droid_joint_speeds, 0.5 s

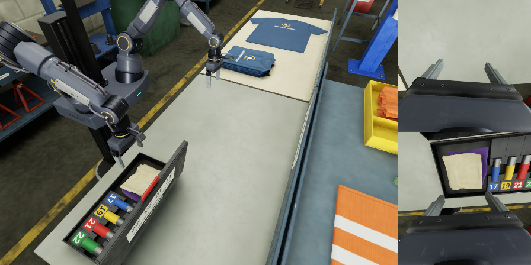R joints 27 27 19 98 -35 57 10, 458 -327 192, 0 0 -100, 0 -100 0, 100. L joints 7 37 -7 88 -11 51 -8, 520 291 163, 4 -12 -99, -4 -99 12, 101. Torso joints 577. Base. Camera 926 -667 855, -32 61 -73, 89 45 -1

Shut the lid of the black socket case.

[0.04, 0.00, 0.08, -0.25, -0.01, 0.17, -0.45, 0.22, 0.00, 0.00, 0.00, 0.00, 0.00, 0.00, 0.00, 0.08, 0.000, 0.000, 0.000, 0.000]
